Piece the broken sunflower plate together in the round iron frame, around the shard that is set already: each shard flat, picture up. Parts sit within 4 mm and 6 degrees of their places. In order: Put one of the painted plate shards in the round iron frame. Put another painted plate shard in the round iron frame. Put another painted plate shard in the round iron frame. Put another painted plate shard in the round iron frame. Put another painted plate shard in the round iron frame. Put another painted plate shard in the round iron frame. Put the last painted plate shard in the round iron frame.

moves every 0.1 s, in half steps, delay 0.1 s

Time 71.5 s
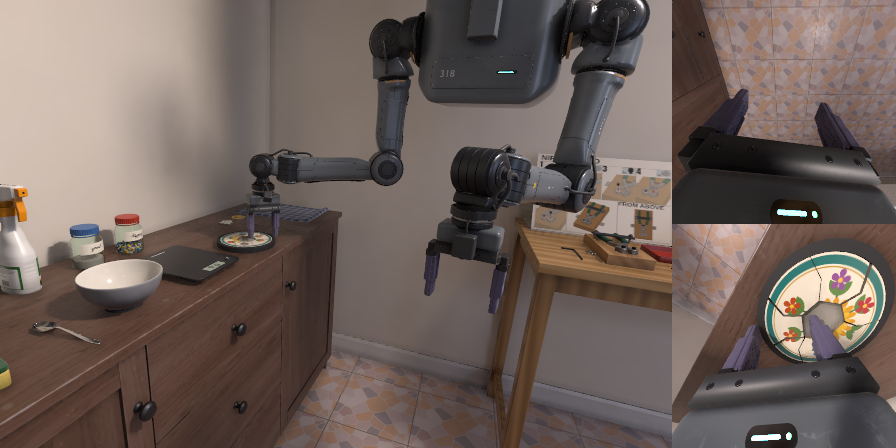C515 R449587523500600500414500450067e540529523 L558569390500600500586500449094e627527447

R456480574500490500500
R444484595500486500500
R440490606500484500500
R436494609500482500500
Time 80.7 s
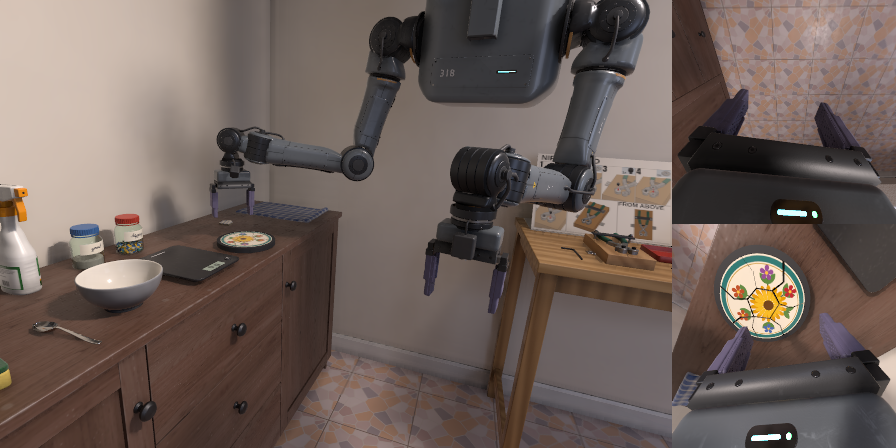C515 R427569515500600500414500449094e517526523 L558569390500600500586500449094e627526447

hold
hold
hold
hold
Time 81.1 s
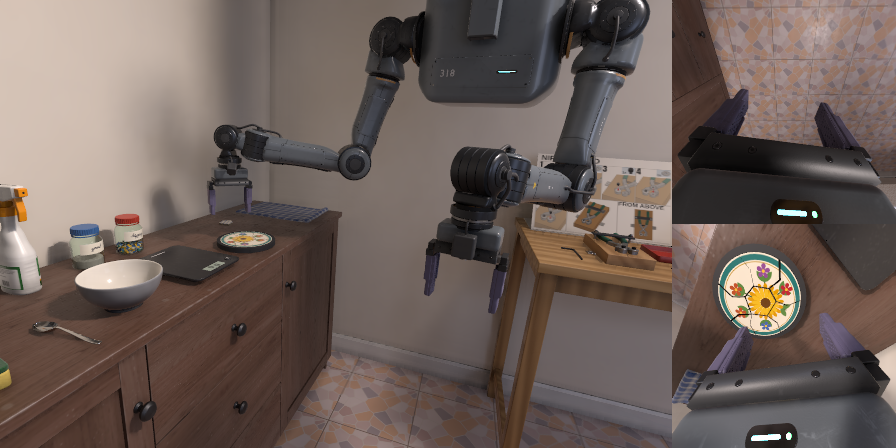C515 R426568515500600500414500449094e516526523 L558569390500600500586500449094e627526447

hold
hold
hold
hold
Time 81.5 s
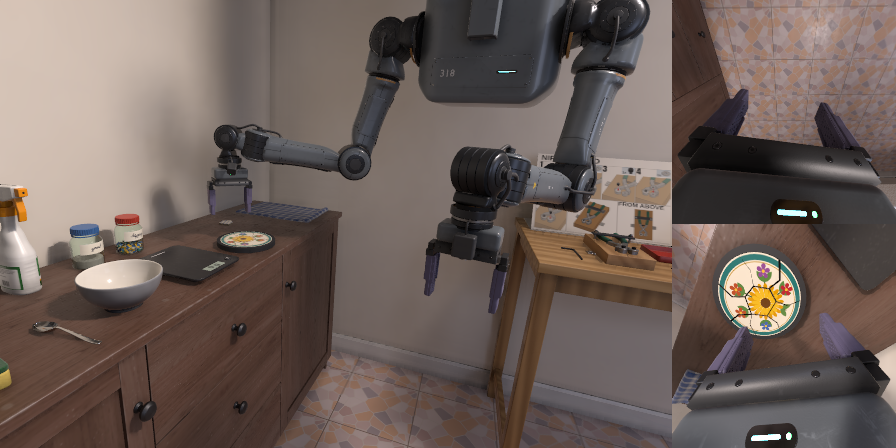C515 R426568515500600500414500449094e516526523 L558569390500600500586500449094e627526447

hold
hold
hold
hold
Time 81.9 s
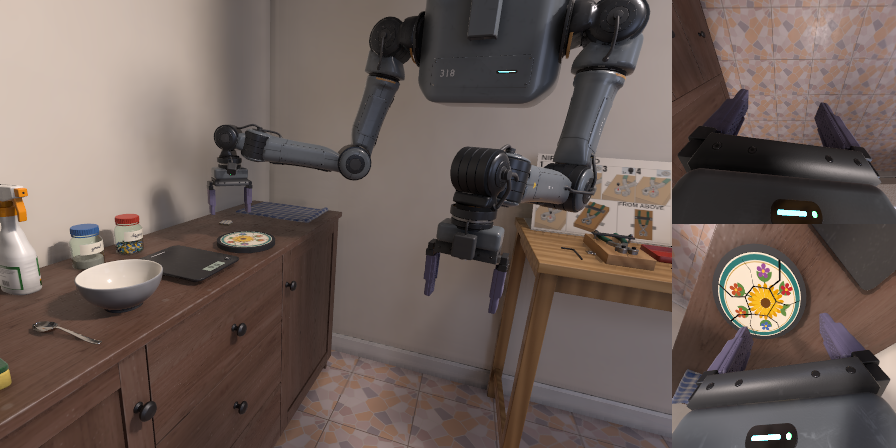C515 R426568515500600500414500449094e516526523 L558569390500600500586500449094e627526447

done
